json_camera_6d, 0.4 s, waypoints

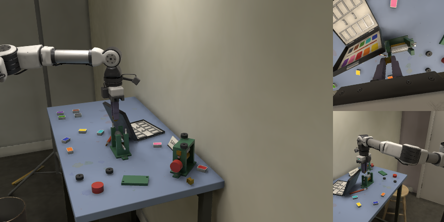R -194 17 1286, 0 94 35, 38 32 -86, 16. Base. Camera 603, 0 -94 -35
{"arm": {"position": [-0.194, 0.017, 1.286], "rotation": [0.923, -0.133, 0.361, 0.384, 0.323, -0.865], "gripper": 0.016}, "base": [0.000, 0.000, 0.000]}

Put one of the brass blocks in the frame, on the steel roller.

{"arm": {"position": [-0.191, 0.023, 1.288], "rotation": [0.920, -0.137, 0.367, 0.392, 0.322, -0.862], "gripper": 0.000}, "base": [0.000, 0.000, 0.000]}
